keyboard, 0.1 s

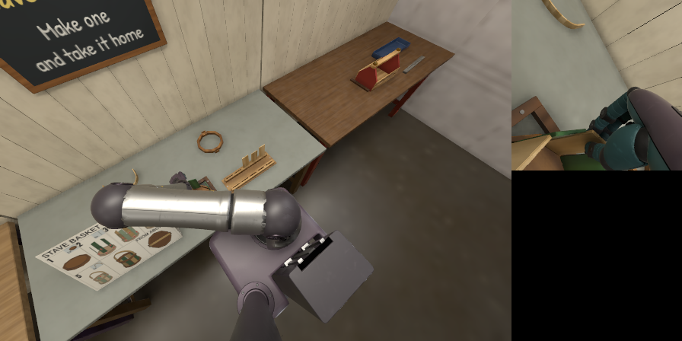R -369 918 400, 12 96 27, -80 -7 59, 0, tips 14 38 125, 22 53 126, 3 55 125, -10 40 66, -22 39 59. Base. Camera 1034, 0 88 47, 100 0 0

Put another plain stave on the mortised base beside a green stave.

> f1 x1
